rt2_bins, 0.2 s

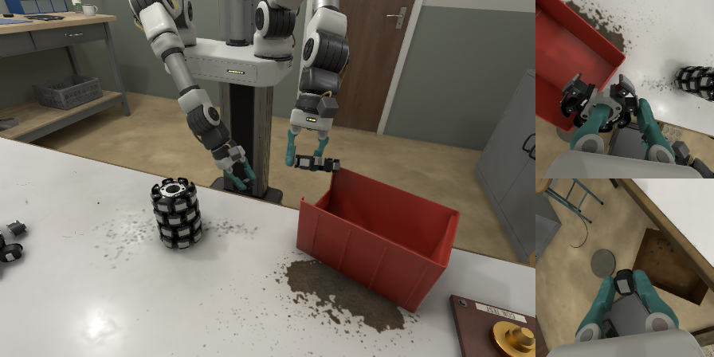R 426 229 741, -2 58 -82, 89 -36 -28, 23. L 551 394 910, 43 -2 -90, 9 -99 7, 29. Camera 1009 463 1183, -79 -23 -57, -31 95 4

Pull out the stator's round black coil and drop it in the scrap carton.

0 125 138 104 127 116 127 255 132 148 134 123 143 150 251
